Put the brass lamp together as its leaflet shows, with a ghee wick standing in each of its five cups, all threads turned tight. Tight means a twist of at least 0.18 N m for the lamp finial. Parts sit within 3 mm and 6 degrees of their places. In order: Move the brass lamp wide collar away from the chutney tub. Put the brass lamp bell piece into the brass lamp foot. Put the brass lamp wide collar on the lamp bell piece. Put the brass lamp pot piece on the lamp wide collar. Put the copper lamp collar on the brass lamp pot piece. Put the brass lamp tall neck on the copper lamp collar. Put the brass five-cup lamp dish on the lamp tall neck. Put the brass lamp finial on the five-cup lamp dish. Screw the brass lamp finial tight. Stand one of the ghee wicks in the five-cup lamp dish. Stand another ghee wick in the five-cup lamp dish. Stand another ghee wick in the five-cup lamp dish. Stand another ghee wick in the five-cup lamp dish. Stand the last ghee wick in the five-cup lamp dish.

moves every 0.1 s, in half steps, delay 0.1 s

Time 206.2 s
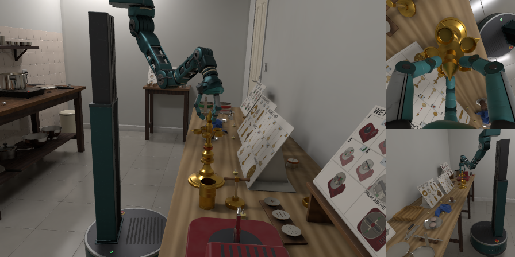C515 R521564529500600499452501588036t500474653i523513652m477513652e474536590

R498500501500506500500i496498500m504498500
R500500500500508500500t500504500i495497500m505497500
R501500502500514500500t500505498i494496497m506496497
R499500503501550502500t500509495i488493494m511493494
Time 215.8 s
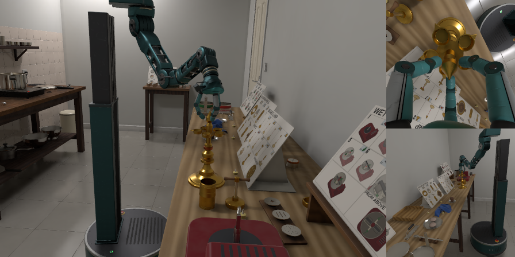C515 R521564529500600499454501589036t500473652i522513652m477513652e475536591

Ri501501501
R501500502500500500500
Rt500501500i499499500m502499500
R500500500500502500500t500505500i495497500m505497500
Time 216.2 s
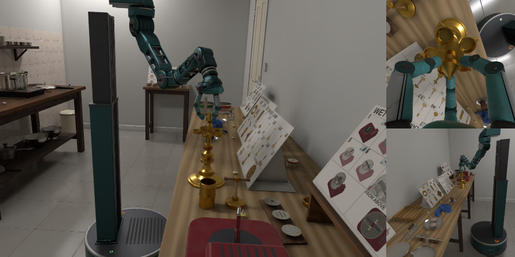C515 R521564529500600499452501588037t500473652i523514653m477514653e474536591

R500500500500506500500
R500500500500506500500t500505500i495497500m505497500
R500500500500510500500t500502500i497498499m503498499
R499500503500542500500t500507497i491495495m509495495
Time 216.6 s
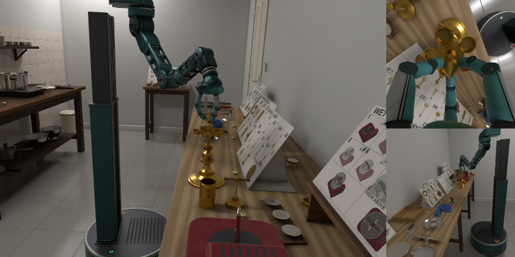C515 R521564529500600499457501590027t500478653i519511653m481511653e475536591

R499500503502582499500t500512494i485491491m516491491
R500500500500604500500t500513494
R500500500501610502500t500515493i485491492m516490491
R500498500501610502500t500517492i482489490m519489489
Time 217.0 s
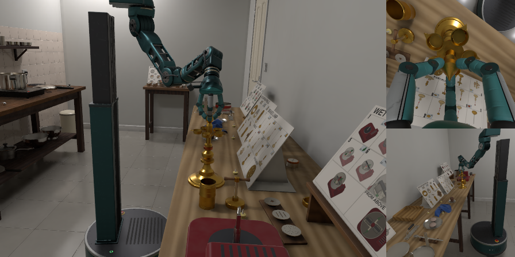C515 R521565529500600500526500596023t500479652i516509651m483510651e482530590

R500498500501608502500m520488488
R500498500498606501500
R498498501498602501500m519488489
R497498499500574500500
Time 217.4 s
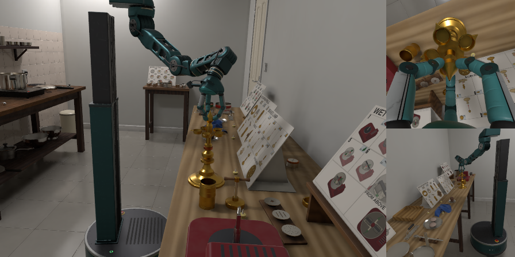C515 R521565529500600499588501548023t500479652i516509651m483510651e490514584

R496498500500532500500
Rt500516492i483489490m518489489
hold
Rt500515493i484490491m517489490
R496498502502498499500t500507497i492495496m508495496
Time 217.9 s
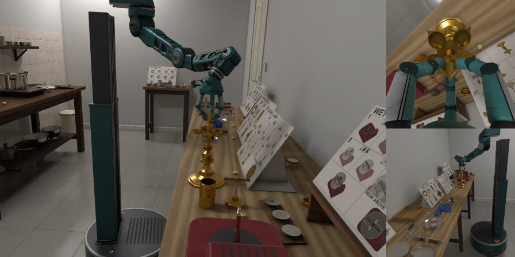C515 R521565529499600499594501535023t500479652i516509651m483510651e491510582

R496498502502494499500t500499500i499500500m501500500
R496498500500492500500i501500500m499500500
R498500501500492500500t500498500i501501500m499501500
R498500501500464500500t500498500i502501500
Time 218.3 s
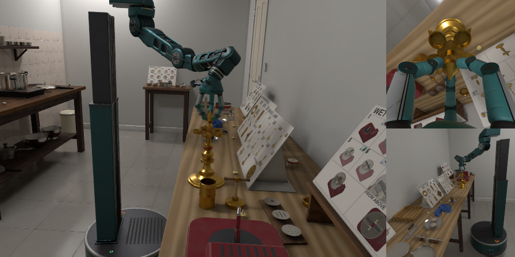C515 R521564529499600500592501538027t500477652i518510652m480511652e491511582

R500502500500422500500t500497500i503502500m499501499
R500502500499398498500
R498500501499392498500m498501499
R498500501500390500500t500499500i502501500m498501500
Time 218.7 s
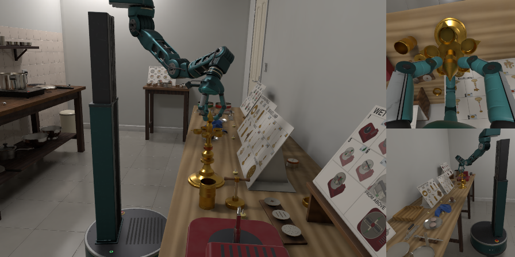C515 R521564529500600500547500588032t500475652i521512652m479512651e484526589

R498500501498390501500i502501500m498501501
R500500500499392498500t500499500m498501501
R499500498500392500500i502501501
R499500498500420500500t500499501
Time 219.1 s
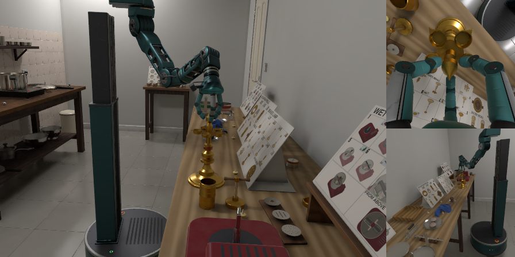C515 R521564529500600500467500594036t500474652i522513652m477513652e476535591

R500500500499464498500
R498500501
hold
Rt500501500i499500500
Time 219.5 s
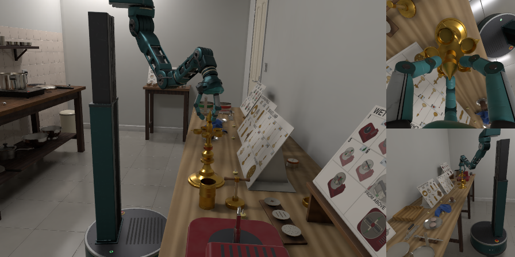C515 R521564529500600499452501588037t500473653i523513653m477513652e474536591

R500500500500502500500t500506500i495497500m503498501
R500500500500504500500
R501500502500506500500t500506500i495497500m504498500
R501500502500508500500t500502499i499499499m502499499
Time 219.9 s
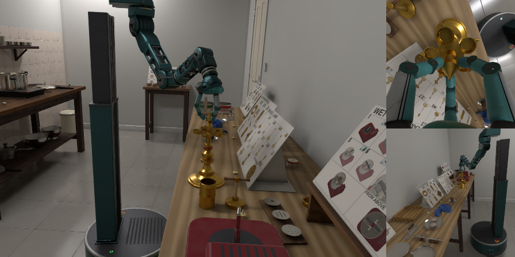C515 R521564529500600499454501589028t500478653i519511653m480512653e475536591

R499500503501534502500t500505497i495497497m506497497
R499500503503576501500t500508496i491495495m509495495
R500500500500602500500t500510496i490494495m510494495
R500500500498610501500t500515493i485491492m515491492
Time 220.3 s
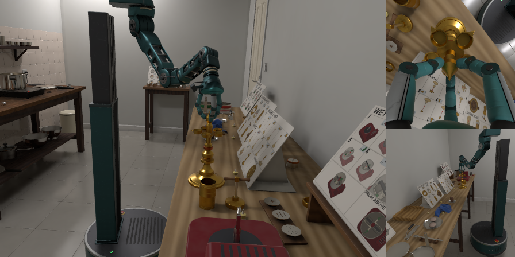C515 R521565529500600500501500600024t500479652i517510651m482510651e479533591

R500500500500610500500t500519491i481489489m519489489
R500500500500610500500t500517492i483490490m517490490
R500498500501606502500t500514494i486491492m515491492
R500500500501602502500t500515493i484490491m517490491
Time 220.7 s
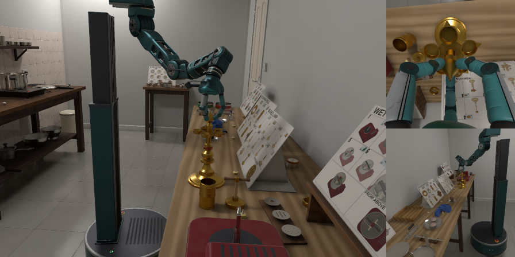C515 R521565529500600500574500567023t500480652i516509651m482510651e488520586

R500500500500582500500t500517492i482489489m519489489
R498500501500544500500
Ri482489490
Ri482489490
